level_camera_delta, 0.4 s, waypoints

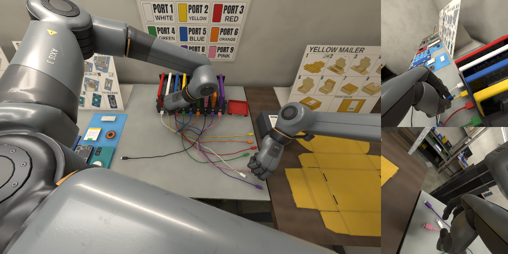R 238 524 161, -24 97 6, -39 -4 -92, 9, tips 17 29 107, 25 64 109, 6 44 75, -13 40 66. L -71 483 394, -7 99 16, 99 5 10, 0, tips 17 -38 123, 24 -56 126, 6 -52 125, -14 -43 56. Base. Head 18 58. Camera 577, 0 84 54, 100 0 0

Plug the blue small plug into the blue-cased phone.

R503529495499503499501t500500500i500500500m500500500r500500499 L500500500t503478491i499514495m500511494r500500500 E500500
